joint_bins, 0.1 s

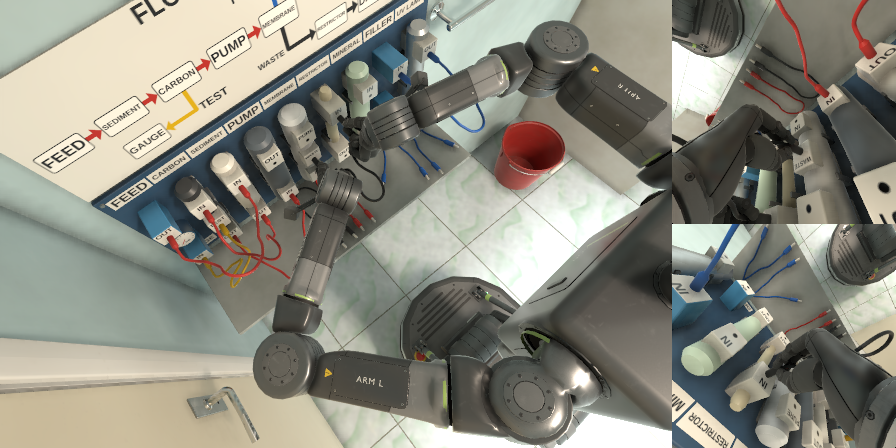R joints 94 4 -87 82 -119 90 63, 558 50 308, 93 11 -36, -32 -23 -92, 0, tips 14 44 123, 25 54 126, 6 54 127, -10 41 64, -21 40 58. L joints 77 44 -80 104 -119 63 50, 563 141 225, 90 -31 -29, 32 4 95, 0, tips 12 -41 123, 25 -55 127, 6 -50 125, -10 -41 64, -21 -39 57. Torso joints 379. Base. Camera 151 338 972, 35 -16 -92, -64 -76 -11

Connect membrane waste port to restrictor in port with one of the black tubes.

129 128 128 132 128 130 131 0 128 127 128 128 130 128 128 130 129 128 128 128 128 128 128 128 130 128 133 126 129 131 0 128 130 128 128 126 128 128 126 128 128 128 128 128 128 128 128 128 128 128
